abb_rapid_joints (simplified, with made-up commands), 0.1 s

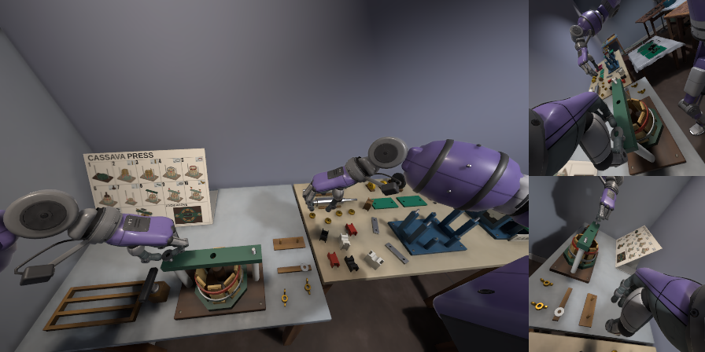R joints 45 76 -33 112 98 -58 -38, 411 -280 202, 0 1 -100, 50 87 1, 31, tips 15 23 125, 24 69 126, 6 70 125, -10 40 66. L joints 90 63 -84 117 104 -53 -46, 386 132 200, 2 -4 -100, -1 100 -4, 11, tips 17 -28 107, 18 -63 109, 6 -44 64, -10 -42 58. Torso joints 486. Base. Camera 138 -25 607, 73 -22 -65, -29 -96 0
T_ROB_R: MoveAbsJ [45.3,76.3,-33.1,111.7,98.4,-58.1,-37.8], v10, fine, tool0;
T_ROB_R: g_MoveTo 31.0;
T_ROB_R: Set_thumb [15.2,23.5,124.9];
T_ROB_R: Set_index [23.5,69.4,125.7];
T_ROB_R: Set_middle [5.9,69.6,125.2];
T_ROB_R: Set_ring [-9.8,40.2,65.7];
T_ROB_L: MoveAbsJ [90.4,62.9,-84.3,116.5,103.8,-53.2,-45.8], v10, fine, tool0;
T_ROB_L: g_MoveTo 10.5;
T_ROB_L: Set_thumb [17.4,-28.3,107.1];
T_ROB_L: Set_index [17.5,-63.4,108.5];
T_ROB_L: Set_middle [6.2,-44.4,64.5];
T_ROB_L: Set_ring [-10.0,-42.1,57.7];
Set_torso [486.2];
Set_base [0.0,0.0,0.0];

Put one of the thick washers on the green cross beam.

T_ROB_R: g_MoveTo 31.3;
T_ROB_R: Set_thumb [14.4,23.2,124.9];
T_ROB_R: Set_ring [-9.8,40.2,65.8];
T_ROB_L: MoveAbsJ [90.1,62.9,-84.4,116.3,103.8,-53.1,-46.2], v20, fine, tool0;
T_ROB_L: g_MoveTo 0.0;
T_ROB_L: Set_thumb [17.4,-31.6,104.9];
T_ROB_L: Set_index [18.7,-58.8,106.4];
T_ROB_L: Set_ring [-9.9,-41.3,58.4];
